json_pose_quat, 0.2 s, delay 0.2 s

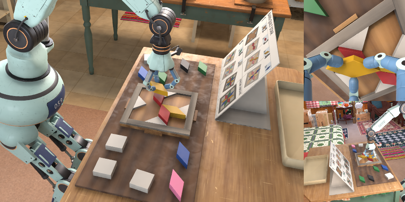R 469 -12 71, 1 0 -100, 46 -89 1, 40, tips 0 -30 133, 23 12 132, -25 13 133. Base. Camera 639 -948 750, -16 77 -62, 97 23 4
{"arm": {"position": [0.469, -0.012, 0.071], "rotation": [0.002, 0.972, 0.235, 0.004], "gripper": 0.040, "thumb": [0.000, -0.030, 0.133], "index": [0.023, 0.012, 0.132], "middle": [-0.025, 0.013, 0.133]}, "base": [0.000, 0.000, 0.000]}

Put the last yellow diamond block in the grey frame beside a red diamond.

{"arm": {"position": [0.441, -0.043, 0.061], "rotation": [0.003, 0.948, 0.320, 0.000], "gripper": 0.025, "thumb": [0.000, -0.028, 0.132], "index": [0.018, 0.011, 0.130], "middle": [-0.017, 0.010, 0.129]}}
